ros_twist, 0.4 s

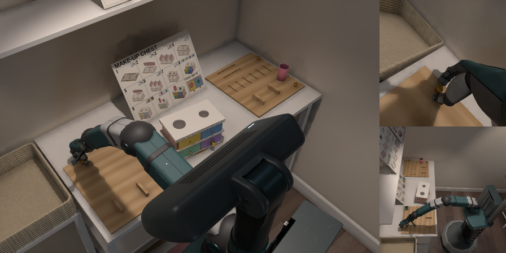R 780 -20 811, 0 0 -100, 100 -5 0, 32, tips 15 23 125, 24 70 125, 7 70 125. Base. Camera -147 391 1980, 45 -52 -73, -75 -66 0

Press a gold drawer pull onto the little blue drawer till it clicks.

twist: {linear: {x: 0.000, y: 0.000, z: 0.000}, angular: {x: 0.00, y: 0.00, z: 0.00}}
gripper: {position: 0.019}
thumb: {thumb_x: 0.000, thumb_y: 0.020, thumb_z: 0.000}
index: {index_x: 0.000, index_y: -0.018, index_z: 0.000}
middle: {middle_x: 0.000, middle_y: -0.018, middle_z: 0.000}
cmd_vel: {linear: {x: 0.000, y: 0.000}, angular: {z: 0.000}}
